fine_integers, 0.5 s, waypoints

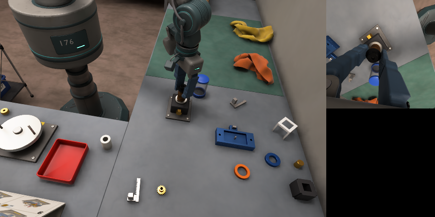R 636 254 901, 0 0 -100, -100 0 0, 33. Camera 1030 -79 1390, -53 36 -77, 50 86 6
63587,25436,90129,-22172,22209,-8,3266

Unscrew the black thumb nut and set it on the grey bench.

64726,23787,90176,-30866,5781,52,2672
